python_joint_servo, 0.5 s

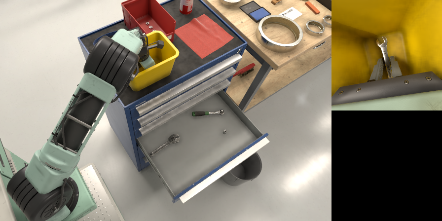R joints -14 49 31 91 -53 41 -107, 748 195 981, 29 0 -96, 0 -100 0, 22. Torso joints 749. Camera 403 -397 1853, 29 39 -88, 83 -55 3
arm.servo_j([-0.244, 0.857, 0.542, 1.589, -0.923, 0.721, -1.874])
arm.gripper.move(0.022)
torso.move(0.749)

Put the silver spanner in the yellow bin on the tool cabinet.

arm.servo_j([-0.229, 0.828, 0.566, 1.583, -0.895, 0.755, -1.903])
arm.gripper.move(0.042)
